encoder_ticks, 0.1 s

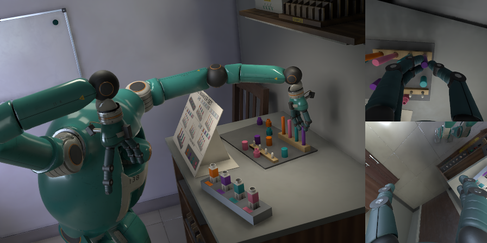R joints 30 125 19 119 135 -96 -47, 307 -314 346, 0 0 -100, 0 100 0, 126, tips 0 -75 146, 12 74 147, -12 74 147. L joints 97 65 -84 41 -84 77 -46, 643 505 116, 13 12 -98, 71 -71 0, 8, tips 0 12 146, 12 -13 147, -12 -13 147. Torso joints 441. Base. Camera 861 -1082 832, -40 84 -37, 92 37 -14
2391,3473,2262,3404,3583,954,1514,126,0,-75,146,12,74,147,-12,74,147,3155,2783,1096,2518,1090,2927,1520,8,0,12,146,12,-13,147,-12,-13,147,441,0,0,2048

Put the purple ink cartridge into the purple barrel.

2391,3473,2262,3404,3583,954,1514,126,0,-75,146,12,74,147,-12,74,147,3155,2783,1097,2518,1090,2927,1519,0,0,9,144,12,-10,145,-12,-10,145,441,0,0,2048
